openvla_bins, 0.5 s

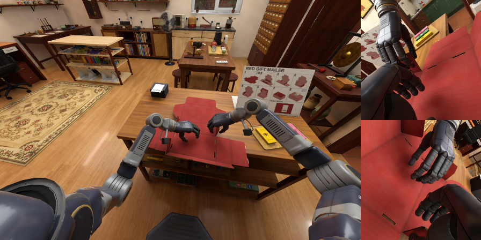R 200 62 667, 4 56 82, -98 -13 13, 29, tips 15 25 124, 21 69 125, 4 69 125, -12 70 121, -28 72 109. L 60 100 670, 36 61 70, -92 37 14, 48, tips 17 -17 124, 21 -80 125, 4 -80 125, -12 -80 122, -27 -82 109. Base. Camera 1394, 0 -70 -71

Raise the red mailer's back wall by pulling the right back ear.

129 127 129 121 125 127 64 128 131 128 128 124 128 128 125 128 128 125 128 128 124 128 128 128 128 128 128 128 165 127 128 128 128 128 128 128 128 128 128 128 128 128 128 128 128 128 128
